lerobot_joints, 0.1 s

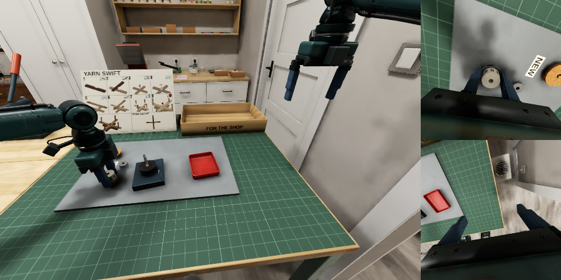R joints 138 39 -124 69 -57 103 -157, 501 -316 259, 1 0 -100, 0 -100 0, 110. L joints 112 50 -115 97 103 -80 137, 483 267 26, 0 0 -100, 100 8 0, 41. Torso joints 293. Base. Camera 118 -9 382, 83 -8 -54, -10 -99 0
{"right_j1.pos": 138.1, "right_j2.pos": 39.2, "right_j3.pos": -123.5, "right_j4.pos": 68.7, "right_j5.pos": -57.2, "right_j6.pos": 102.8, "right_j7.pos": -157.5, "right_grip.pos": 100, "left_j1.pos": 111.8, "left_j2.pos": 49.8, "left_j3.pos": -115.2, "left_j4.pos": 96.7, "left_j5.pos": 103.0, "left_j6.pos": -80.3, "left_j7.pos": 137.3, "left_grip.pos": 37, "t1.pos": 293.3, "forward.pos": 0.0, "left.pos": 0.0, "turn_left.pos": 0.0}

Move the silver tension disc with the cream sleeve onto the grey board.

{"right_j1.pos": 138.1, "right_j2.pos": 39.2, "right_j3.pos": -123.5, "right_j4.pos": 68.7, "right_j5.pos": -57.2, "right_j6.pos": 102.8, "right_j7.pos": -157.5, "right_grip.pos": 100, "left_j1.pos": 111.3, "left_j2.pos": 49.8, "left_j3.pos": -115.2, "left_j4.pos": 96.7, "left_j5.pos": 102.8, "left_j6.pos": -80.0, "left_j7.pos": 137.4, "left_grip.pos": 48, "t1.pos": 293.3, "forward.pos": -0.1, "left.pos": 0.0, "turn_left.pos": 0.0}
